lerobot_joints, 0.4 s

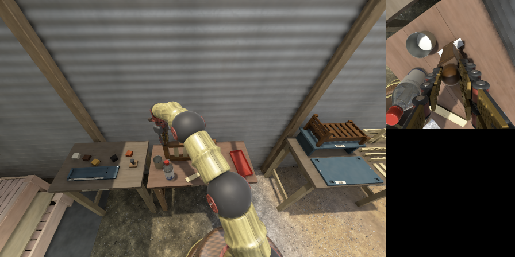R joints -21 50 17 56 0 56 146, 752 276 239, 1 1 -100, 81 -58 0, 26. Torso joints 261. Camera 62 183 1082, 67 -11 -73, -15 -99 0
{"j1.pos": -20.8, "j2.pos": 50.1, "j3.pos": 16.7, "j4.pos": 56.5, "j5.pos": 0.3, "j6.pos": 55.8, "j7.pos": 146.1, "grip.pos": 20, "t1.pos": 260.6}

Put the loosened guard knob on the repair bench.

{"j1.pos": -20.7, "j2.pos": 49.7, "j3.pos": 16.8, "j4.pos": 56.5, "j5.pos": 0.3, "j6.pos": 56.1, "j7.pos": 99.9, "grip.pos": 13, "t1.pos": 260.7}
